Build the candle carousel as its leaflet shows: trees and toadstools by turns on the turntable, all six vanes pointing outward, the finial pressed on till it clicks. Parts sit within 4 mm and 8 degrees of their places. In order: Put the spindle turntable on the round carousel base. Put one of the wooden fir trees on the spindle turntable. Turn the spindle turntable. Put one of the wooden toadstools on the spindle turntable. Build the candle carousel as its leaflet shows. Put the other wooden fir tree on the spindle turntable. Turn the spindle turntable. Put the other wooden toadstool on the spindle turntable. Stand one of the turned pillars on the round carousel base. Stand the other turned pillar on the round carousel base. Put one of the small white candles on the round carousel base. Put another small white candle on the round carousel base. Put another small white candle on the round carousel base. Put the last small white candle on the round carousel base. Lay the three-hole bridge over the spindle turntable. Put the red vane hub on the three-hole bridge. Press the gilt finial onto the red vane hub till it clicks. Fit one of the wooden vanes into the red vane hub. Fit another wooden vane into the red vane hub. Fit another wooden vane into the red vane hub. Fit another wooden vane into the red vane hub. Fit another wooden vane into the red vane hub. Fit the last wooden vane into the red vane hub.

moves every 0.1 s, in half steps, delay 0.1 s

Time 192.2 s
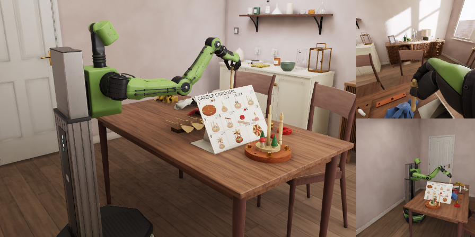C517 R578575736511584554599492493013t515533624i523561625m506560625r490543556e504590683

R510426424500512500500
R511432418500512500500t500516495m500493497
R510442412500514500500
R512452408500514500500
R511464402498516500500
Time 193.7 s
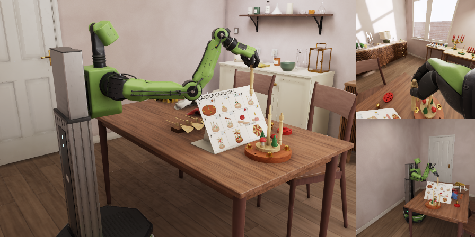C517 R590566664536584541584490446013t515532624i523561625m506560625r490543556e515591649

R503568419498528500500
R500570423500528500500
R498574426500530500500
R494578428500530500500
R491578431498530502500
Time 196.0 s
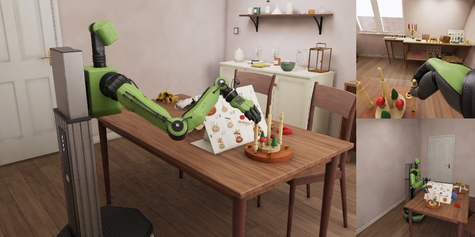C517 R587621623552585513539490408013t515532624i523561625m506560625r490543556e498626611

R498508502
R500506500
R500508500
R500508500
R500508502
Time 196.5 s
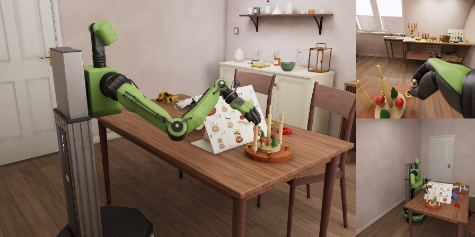C517 R587624623552585513539490408013t515532624i523561625m506560625r490543556e497627610

R500510502
R500510500
R500510500
R500508500
R500508500
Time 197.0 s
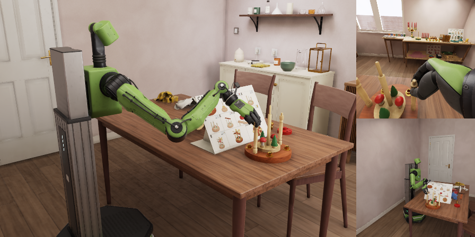C517 R587626623552585513539490408013t515532624i523561625m506560625r490543556e497628610

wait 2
R500504500500500500500
hold
Rt501513497i500493498m500495498
Rt500504499i500498499m500498499
Rt500499500i500501500m500501500
Rt500498500i499502500m500502500
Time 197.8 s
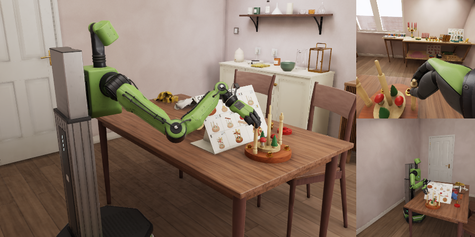C517 R587627623552584513539490408014t515532625i524562625m506560625r490543556e496628609

Rt500497500i499503500m500503500
Rt500496500i499504500m500504500
Rt500493500i500507500m500508500r500498504
Rt500495500i501505500r500497506
Rr500498508
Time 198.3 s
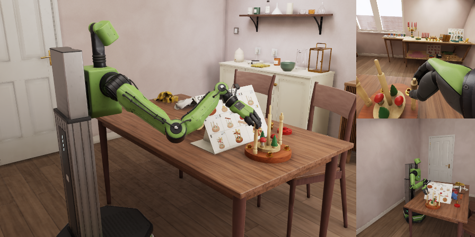C517 R587627623552585513539490408025t515526625i522567625m506566625r490542557e496628609

hold
Rr500500504
hold
hold
R498488500t500503500m500499500
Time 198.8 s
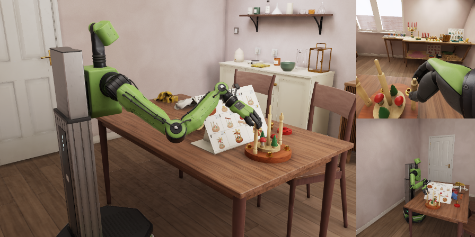C517 R587627623552585513539490408031t515523625i523570625m507570625r490540566e496628609

R494474499500502500500t501509498i500497499m500496499r500500499
R492456497t500503500i500499500m500499500r500501500
R492444499502502500500t500507499i500496500m500496499r500500499
R506434515507496505500t500499500i500501500m500499500r500500501
R523430535512488511500t500497500i500499500m500500501
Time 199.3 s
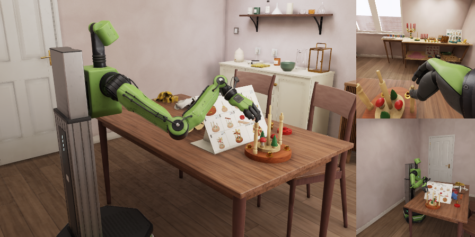C517 R586617623552585513538491408021t515531624i523567625m507566625r490540565e499625610

R534430556512480515500m500501501
R537432568512472515500
R534436574510468513500
R528438577505466509500
R522442576503466506500
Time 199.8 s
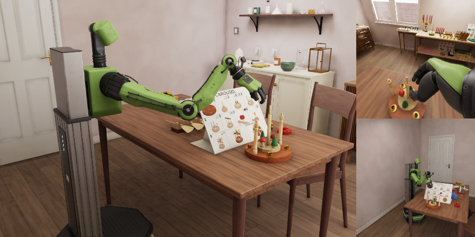C517 R594600640535588532558506419025t515527624i523567625m507567626r490540566e511610629

R518444576501464504500
R514448575496464503500
R510452575494464501500
R506458574494466499500
R504462574492466497500
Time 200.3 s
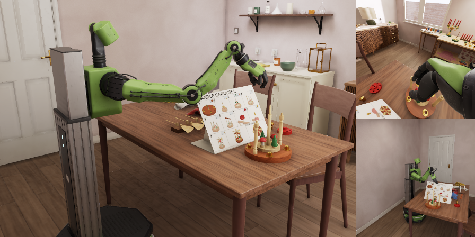C517 R596586660520590539581507442025t515527624i523567625m507567626r490540566e515595644

R502466572490466497500
R502470572489466495500
R500476573489466495500
R498484573487466496500
R496488573487468494500
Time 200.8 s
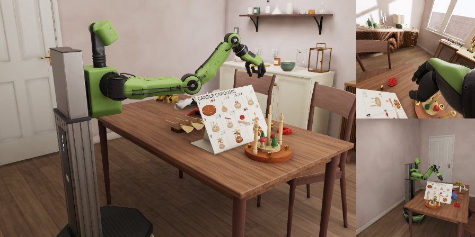C517 R596579679511593535595500470025t515527624i523567625m507567626r490540566e515585655

R496494573487468492500
R494500573485468492500
R492506576485468494500
R492514578485468492500
R490520578485468492500
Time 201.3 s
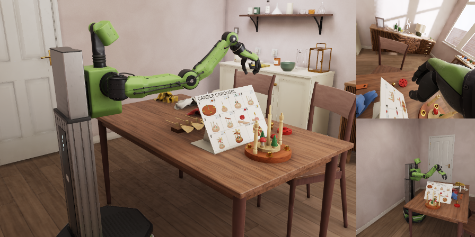C517 R594579698508597524600492500025t515527624i523567625m507567626r490540566e512581665

R488528578485468492500
R486536579485470492500
R485546581485470492500
R481554583485468492500
R477562584485468492500
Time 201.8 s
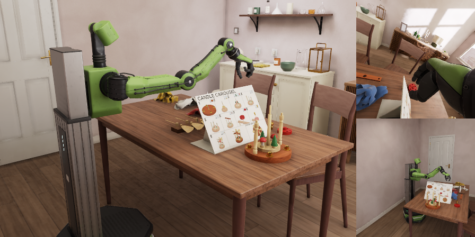C517 R590590720511599511593486533025t515527624i523567625m507567626r490540566e508585677

R474572580487470494500
R473576572489474495500
R472578564490476497500
R473574552492480499500
R475568538494486501500
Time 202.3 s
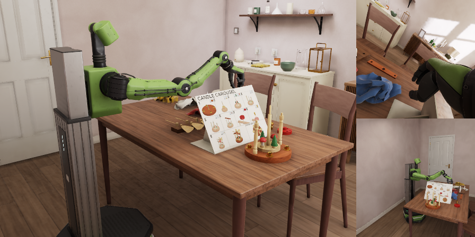C517 R583608736513599504583487554025t515527624i523567625m507567626r490540566e503594684

R483556522496492501500
R487546512496494503500
R493526505
hold
hold
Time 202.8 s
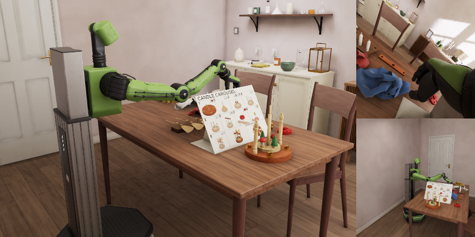C517 R580620741512599501579490560025t515527624i523567625m507567626r490540566e500602686

hold
B502500504
B510500515
B520501533
R503504506 B529502553
R501506510 B537503568
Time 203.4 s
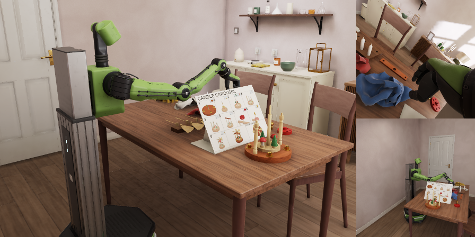C517 R580619757511599503575490565025t515527624i523567625m507567626r490540566e505602698

B542503575
B545504579
R500500500 B544504578
B541504572
B535504561
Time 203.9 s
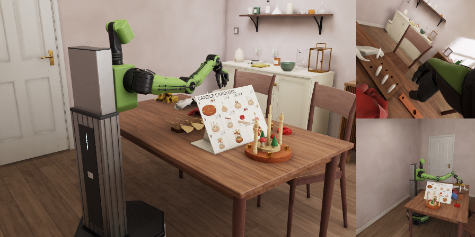C517 R569620817510599505556490582025t515527624i523567625m507567626r490540566e511602739

B527503547
R499498496 B517502528
R501496494
R501496492
hold
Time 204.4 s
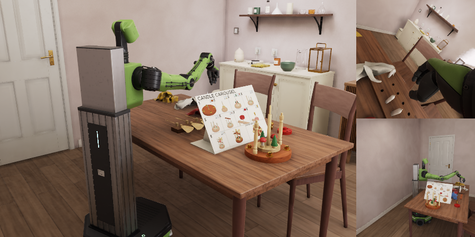C517 R560620837510599506548490587025t515527624i523567625m507567626r490540566e511602755

hold
hold
hold
hold
R500500500 B500500500
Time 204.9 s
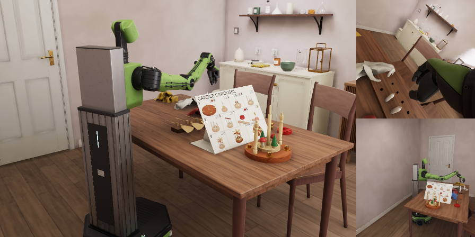C517 R561620836510599506548490587025t515527624i523567625m507567626r490540566e511602754

R500512500e500512500
R500528500e500528500
R500544500e500542500
R500548500e500546500
R500544500e500544500
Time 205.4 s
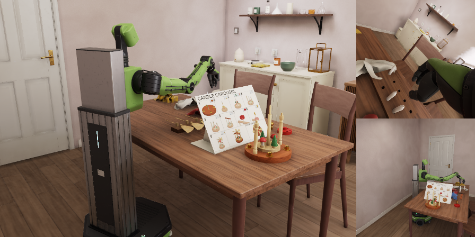C517 R561628836510599506548490587025t515527624i523567625m507567626r490540566e511610754

R500532500e500536502
R500516500
hold
hold
hold
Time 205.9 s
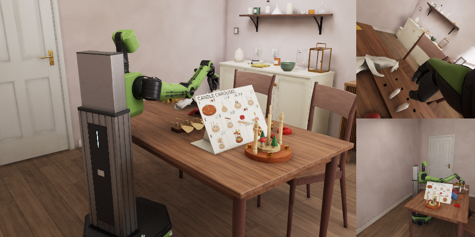C517 R561632836510599506548490587025t515527624i523567625m507567626r490540566e511615754

hold
R492508503498496498500
R483516506496492499500
R477524511494488497500
R479528511492488497500
